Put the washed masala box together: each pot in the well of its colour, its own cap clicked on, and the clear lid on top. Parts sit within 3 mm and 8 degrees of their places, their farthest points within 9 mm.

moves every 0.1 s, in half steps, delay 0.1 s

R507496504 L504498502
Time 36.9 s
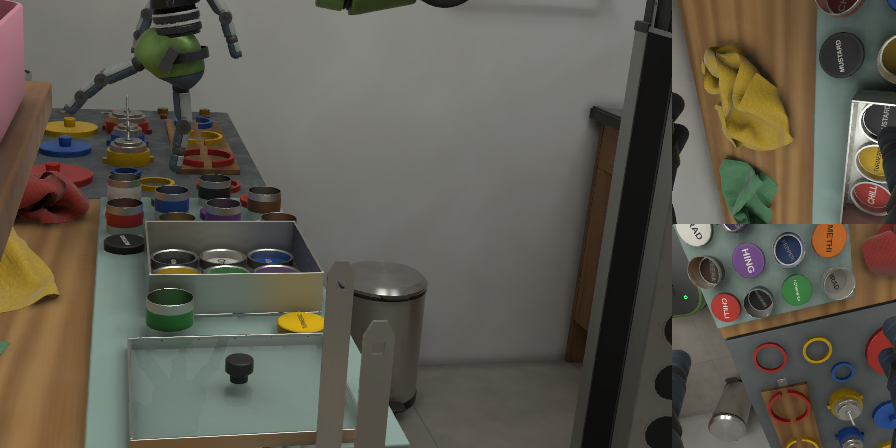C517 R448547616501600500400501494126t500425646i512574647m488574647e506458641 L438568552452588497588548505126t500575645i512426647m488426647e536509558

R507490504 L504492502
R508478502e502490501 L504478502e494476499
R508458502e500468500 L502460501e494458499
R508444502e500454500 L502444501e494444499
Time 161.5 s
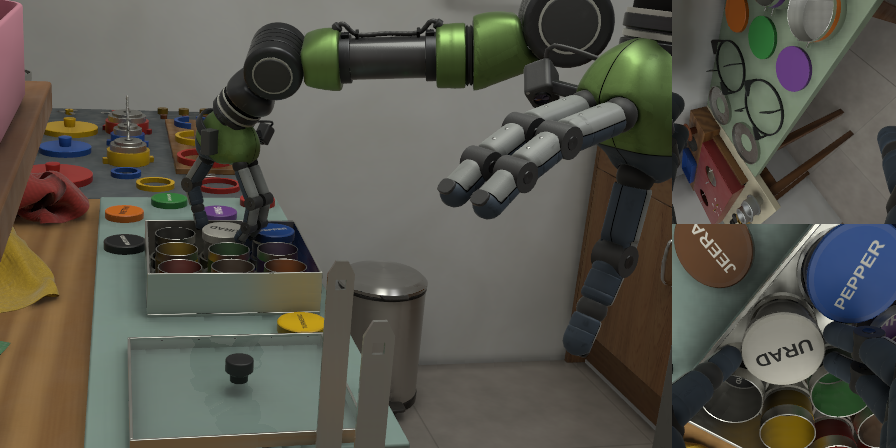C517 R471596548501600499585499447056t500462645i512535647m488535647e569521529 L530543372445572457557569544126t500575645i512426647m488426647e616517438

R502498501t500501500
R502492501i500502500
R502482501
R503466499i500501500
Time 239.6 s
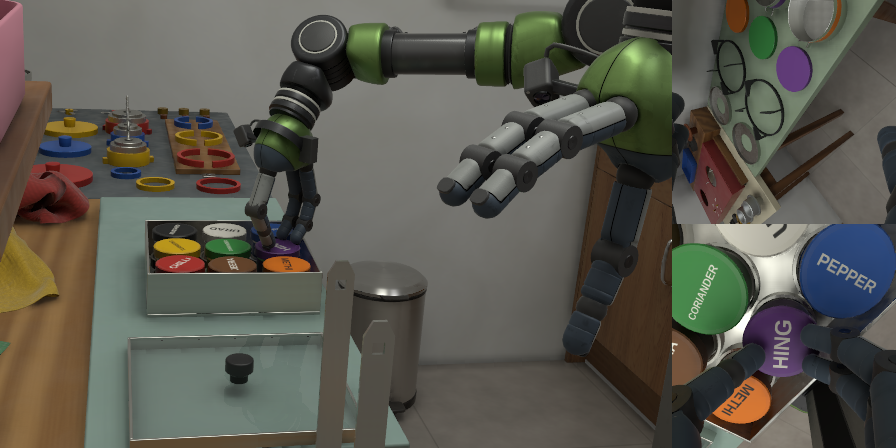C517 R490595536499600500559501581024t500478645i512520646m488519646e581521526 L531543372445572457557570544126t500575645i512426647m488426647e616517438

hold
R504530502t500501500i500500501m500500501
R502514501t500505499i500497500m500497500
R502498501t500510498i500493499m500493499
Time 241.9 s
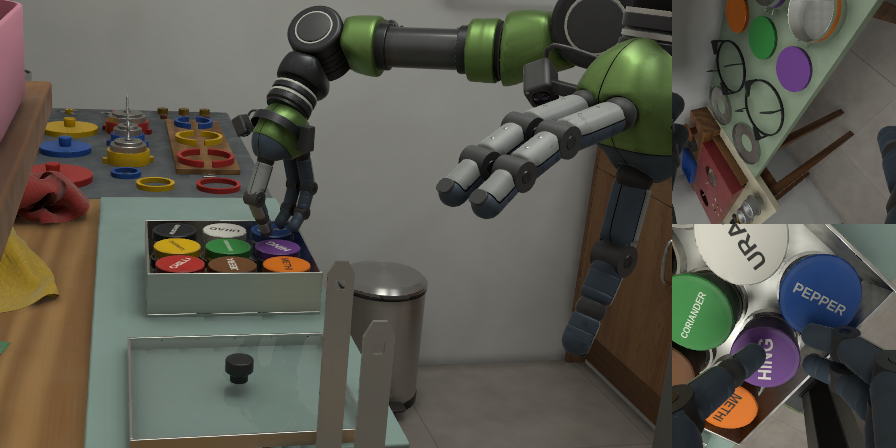C517 R488592543500600500559500581024t500479646i512520647m488520647e577521526 L530543372445572457557569544126t500575645i512426647m488426647e616517438

R495518538
R501522514
R505528503
R508536502
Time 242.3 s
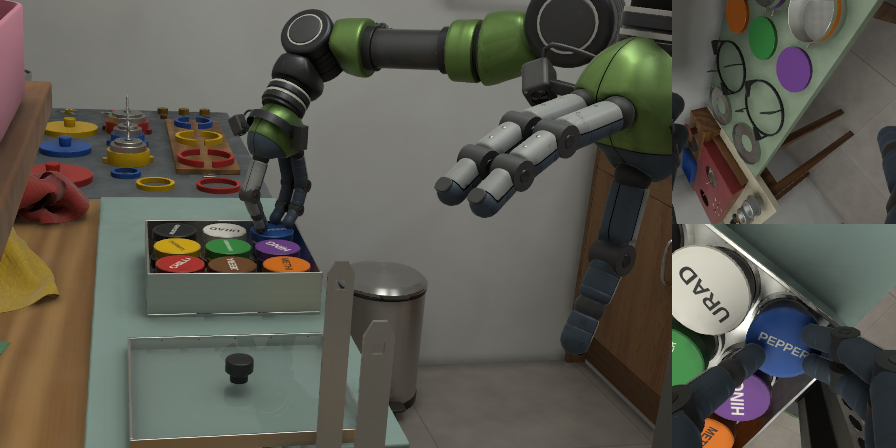C517 R486594552500600500559501581024t500478646i512520646m488519646e572521528 L530543372445572457557569544126t500575645i512426647m488426647e616517438

R507540504
R505542503m500502501
R505538503
R504524502t500504499i500498500m500499500
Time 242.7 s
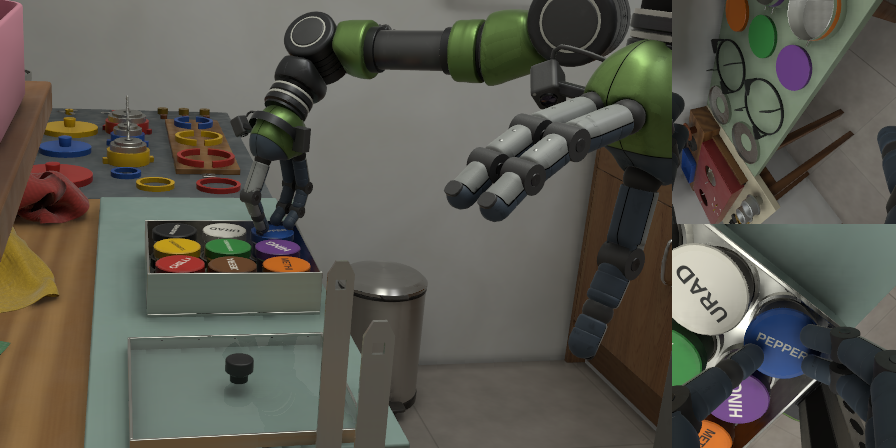C517 R487595552498600500559501581025t500477645i512519645m488519645e572521528 L531543371445572457557570544126t500575645i512426647m488426647e616517438

R502508501t500509498i500495500m500495500
R500494500t500514496i500491498m500492498
R495482497t500516495i500490497m500490497
R470478493t500508498i500494499m500495499
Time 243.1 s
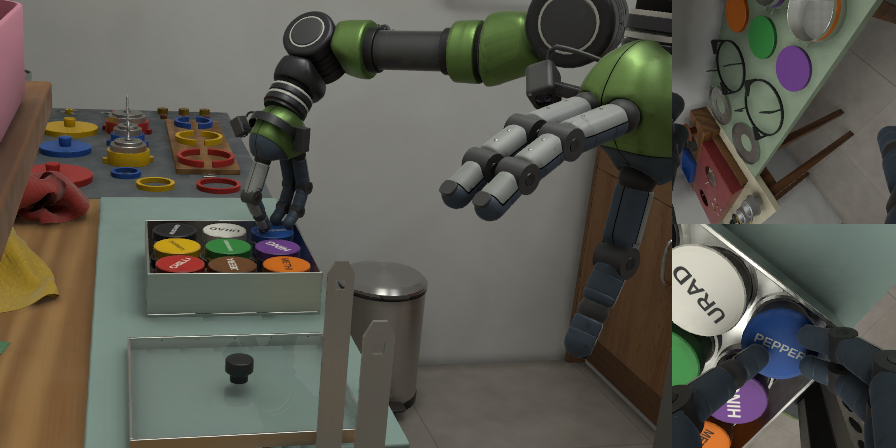C517 R487595552500600500559500581010t500487642i512514644m488514644e572522528 L530543372445572457557569544126t500575645i512426647m488426647e616517438

R441480486t500489504i500508503m500508503
R422492480
R415504481
R435512485
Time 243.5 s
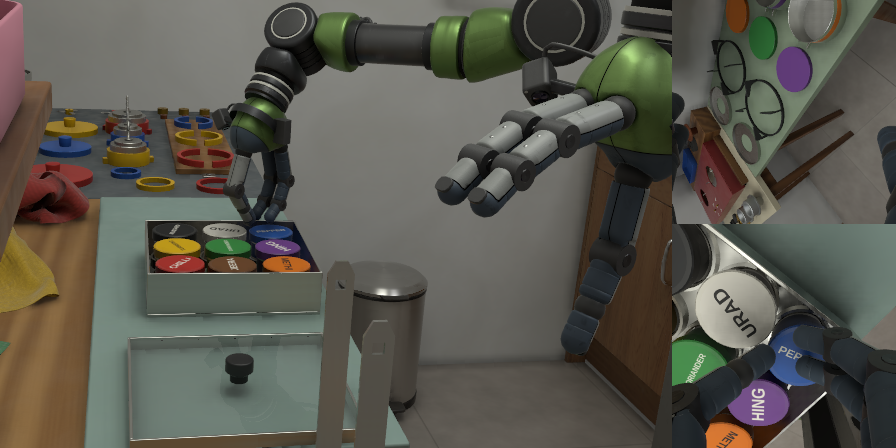C517 R477592550500600500559500581020t500481645i512518646m488518646e564521532 L530543372445572457557570544126t500575645i512426647m488426647e616517438

R464518491
R490524497i500501500m500501500
R503526499
R506536501
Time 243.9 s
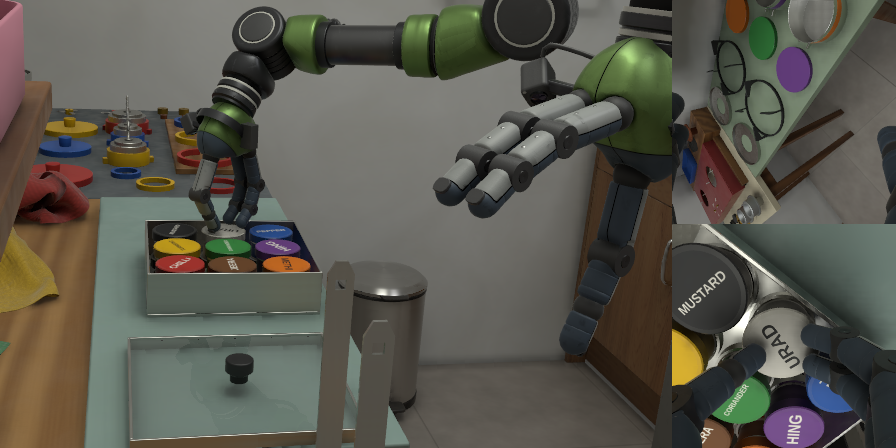C517 R471594549500600500559500581024t500479645i512520646m488520646e560521533 L530543372445572457557569544126t500575645i512426647m488426647e616517438

R508542502t500499501
R506542501m500501501
R506538501t500503500i500498500m500498500
R504524500t500507498i500495499m500495499
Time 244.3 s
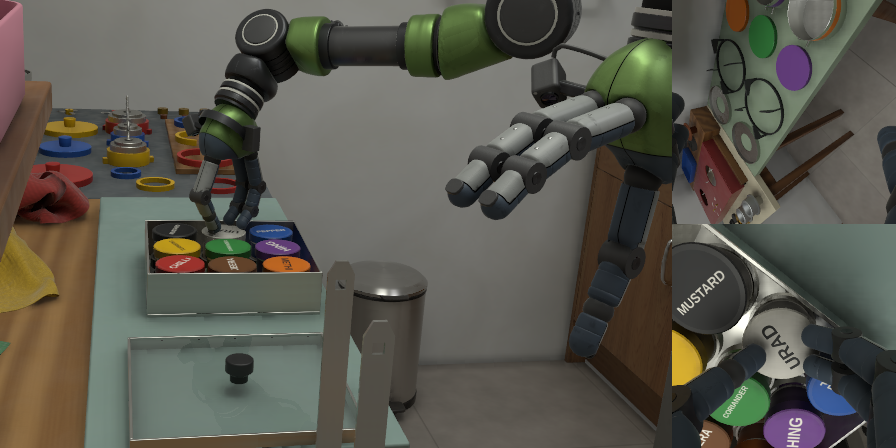C517 R471595549499600500559501581024t500479645i512520646m488520645e560520533 L531543372445572457557570544126t500575645i512426647m488426647e616517438

R502508501t500511496i500491498m500492498
R502494501t500513496i500490498m500490498
R495480497
R471476491t500490504i500506503m500506503
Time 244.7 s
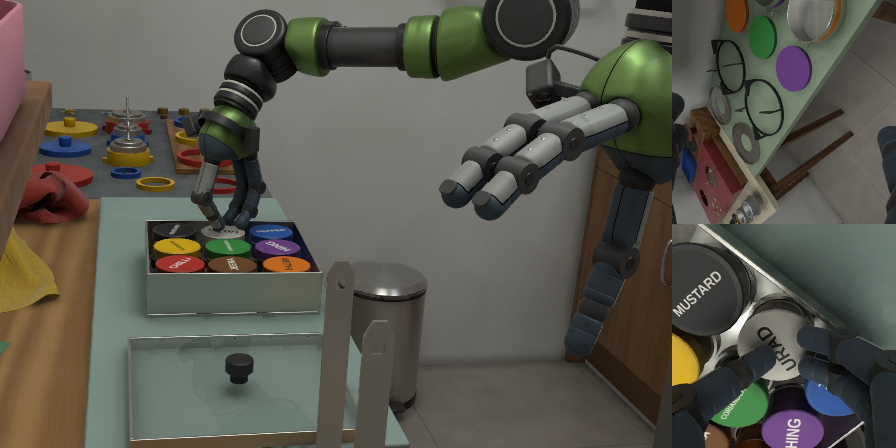C517 R471595549500600500559500581006t500490641i512513644m488513644e560521533 L530543372445572457557569544126t500575645i512426647m488426647e616517438

R442478484i500508503
R421492482
R415504481
R436512488
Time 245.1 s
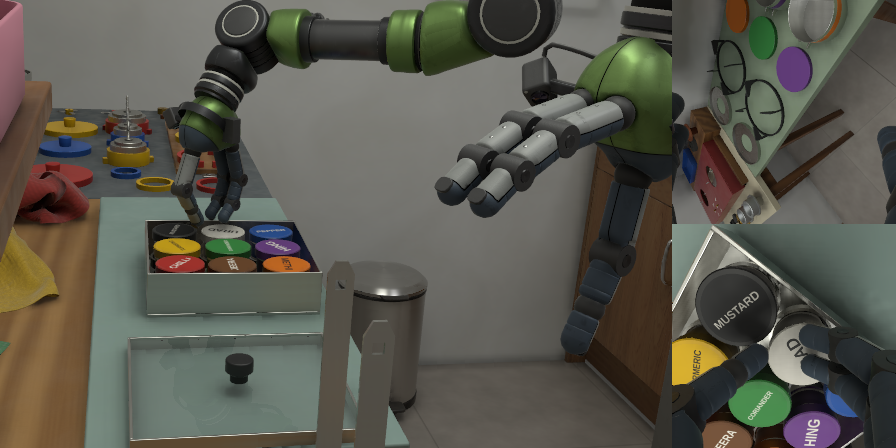C517 R462592547500600500559500581023t500479645i512519646m488520647e550519535 L530543372445572457557570544126t500575645i512426647m488426647e616517438

R464518494
R490524497
R503526499
R509536500
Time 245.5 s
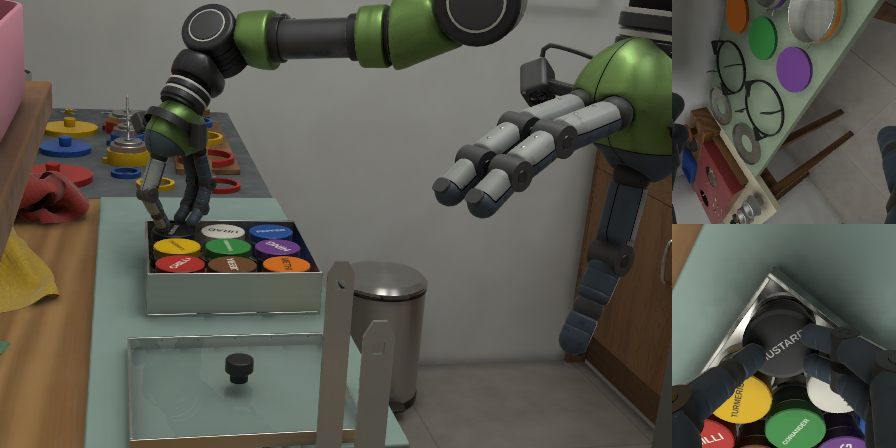C517 R455594545500600500559500581024t500479645i512520646m488520646e546518536 L530543372445572457557569544126t500575645i512426647m488426647e616517438

R508540502
R508542502t500499501
R506538501t500501500i500499500m500499500
R504524500t500505499i500496500m500496500
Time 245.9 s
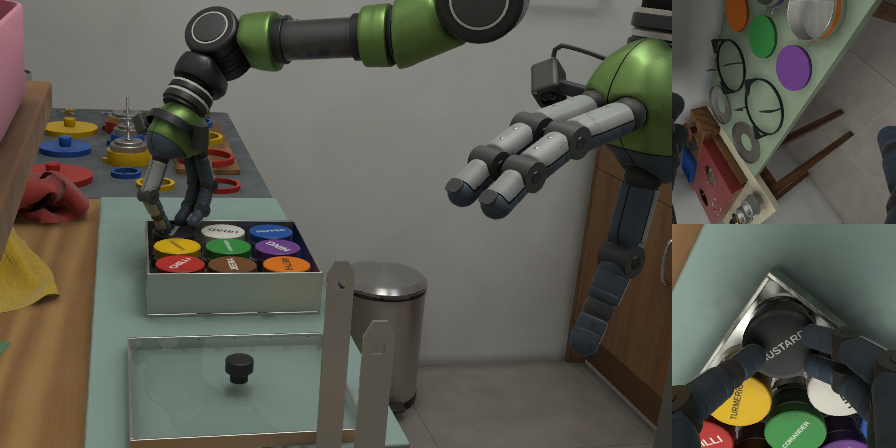C517 R455595545499600500559501581024t500479644i512520646m488521645e545517537 L531543372445572457557570544126t500575645i512426647m488426647e616517438

R504508500t500509498i500493499m500493499
R503494499t500514495i500489497m500489497
R501482498
R501478498t500492503i500505502m500505502
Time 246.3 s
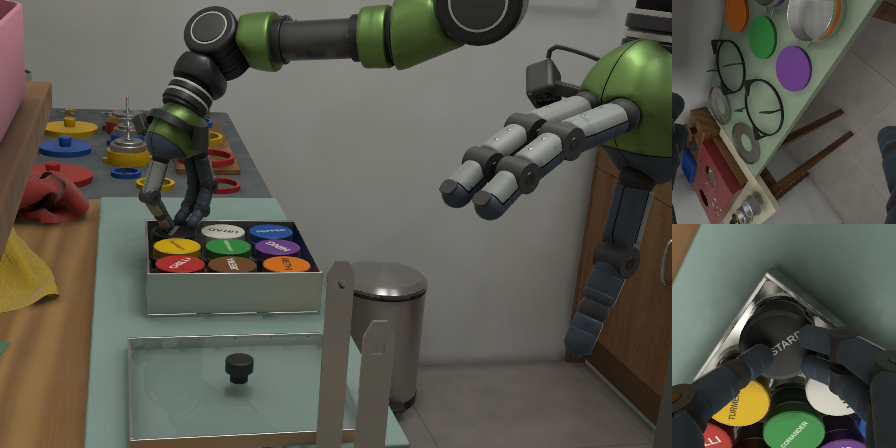C517 R455595546500600500559500581007t500489641i512514644m488514644e546518536 L530543372445572457557569544126t500575645i512426647m488426647e616517438

hold
Ri500508503m500508503
R504494500
hold
